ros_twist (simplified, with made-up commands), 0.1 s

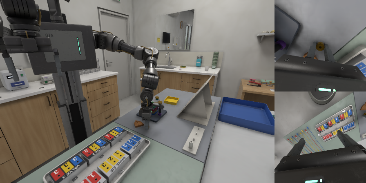R 459 -140 387, 0 0 -100, 0 100 0, 110. L 514 305 8, 0 0 -100, 66 -75 0, 26. Camera 1003 -117 465, -76 55 -33, 60 80 -3

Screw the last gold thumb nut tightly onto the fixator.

right_twist: {linear: {x: 0.000, y: 0.000, z: 0.000}, angular: {x: 0.00, y: 0.00, z: 0.00}}
right_gripper: {position: 0.110}
left_twist: {linear: {x: -0.001, y: 0.000, z: 0.041}, angular: {x: 0.00, y: 0.00, z: 0.00}}
left_gripper: {position: 0.000}
